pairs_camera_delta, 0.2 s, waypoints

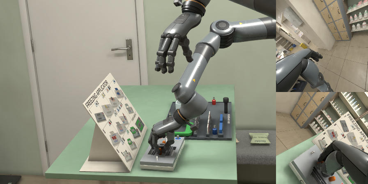R 84 213 1639, -8 88 47, -100 -9 0, 5, tips 17 36 123, 24 54 124, 6 61 125, -14 43 57. L 104 -81 1209, 7 95 30, 71 -25 66, 96, tips 17 13 122, 29 -106 123, 6 -107 125, -18 -107 121. Camera 748, -7 -95 -29

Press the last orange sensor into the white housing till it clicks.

R: position x=+1 y=-20 z=+1 rotation rx=+0.0 ry=+1.9 rz=+0.9 grip=+7 thumb thumb_x=+0 thumb_y=-6 thumb_z=-1 index index_x=+1 index_y=+8 index_z=-1 middle middle_x=+0 middle_y=+4 middle_z=-1 ring ring_x=+0 ring_y=-1 ring_z=+2 | L: position x=+0 y=-1 z=+1 rotation rx=+0.0 ry=+0.0 rz=+0.0
